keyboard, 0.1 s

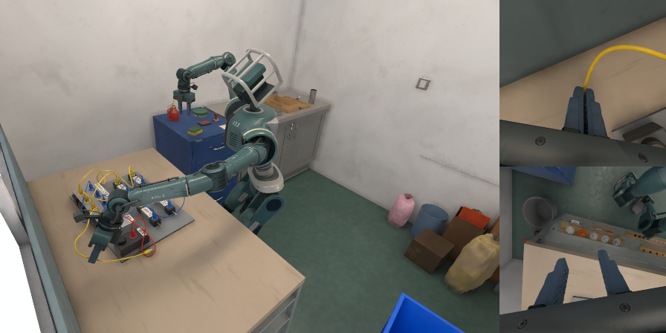R -324 554 1432, -3 100 -1, 94 2 -34, 40. L -431 715 554, -40 86 -31, -17 26 95, 2. Base. Camera 817, 4 52 85, 100 -8 0

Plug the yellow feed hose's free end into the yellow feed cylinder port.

L> d1 r9 s2 k3 e4 l1 x2
